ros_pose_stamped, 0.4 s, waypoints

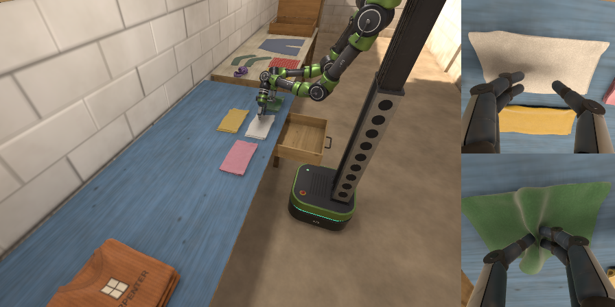R 531 -186 845, 1 0 -100, 1 100 0, 5, tips 0 -13 145, 12 10 146, -12 9 146. L 534 132 887, 0 0 -100, 0 100 0, 44, tips 0 31 146, 12 -30 147, -12 -30 146. Base. Camera 211 1416 1725, 29 -69 -67, -93 -38 -2
right_pose: {position: {x: 0.5315, y: -0.1860, z: 0.8447}, orientation: {x: 0.004, y: 1.000, z: 0.002, w: 0.003}}
right_gripper: {position: 0.0052}
right_thumb: {thumb_x: 0.0000, thumb_y: -0.0131, thumb_z: 0.1446}
right_index: {index_x: 0.0115, index_y: 0.0095, index_z: 0.1460}
right_middle: {middle_x: -0.0115, middle_y: 0.0090, middle_z: 0.1463}
left_pose: {position: {x: 0.5338, y: 0.1316, z: 0.8871}, orientation: {x: 0.001, y: 1.000, z: 0.001, w: 0.000}}
left_gripper: {position: 0.0439}
left_thumb: {thumb_x: 0.0000, thumb_y: 0.0311, thumb_z: 0.1457}
left_index: {index_x: 0.0115, index_y: -0.0299, index_z: 0.1467}
left_middle: {middle_x: -0.0115, middle_y: -0.0299, middle_z: 0.1465}
base: {forward: 0.0000, left: 0.0000, turn_left: 0.000}

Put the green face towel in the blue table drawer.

right_pose: {position: {x: 0.5245, y: -0.1852, z: 0.9776}, orientation: {x: -0.154, y: 0.988, z: -0.001, w: 0.003}}
right_gripper: {position: 0.0000}
right_thumb: {thumb_x: 0.0000, thumb_y: 0.0017, thumb_z: 0.1388}
right_index: {index_x: 0.0115, index_y: -0.0007, index_z: 0.1419}
right_middle: {middle_x: -0.0115, middle_y: -0.0027, middle_z: 0.1412}
left_pose: {position: {x: 0.5339, y: 0.1317, z: 0.8869}, orientation: {x: 0.001, y: 1.000, z: 0.001, w: 0.000}}
left_gripper: {position: 0.0443}
left_thumb: {thumb_x: 0.0000, thumb_y: 0.0316, thumb_z: 0.1457}
left_index: {index_x: 0.0115, index_y: -0.0300, index_z: 0.1466}
left_middle: {middle_x: -0.0115, middle_y: -0.0301, middle_z: 0.1464}
